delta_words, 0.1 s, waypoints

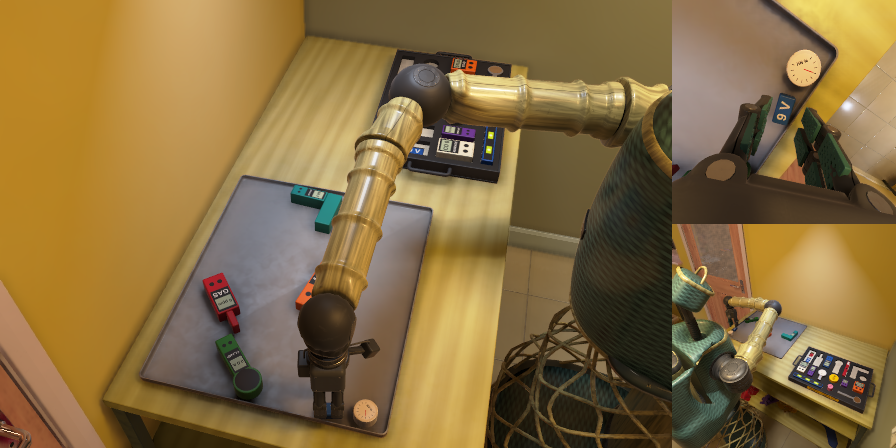R -13 1031 543, 0 100 0, 0 0 -100, 42. Base. Camera 1899, 0 73 68, 100 0 0

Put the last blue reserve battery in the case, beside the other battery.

R down 4 B500500500
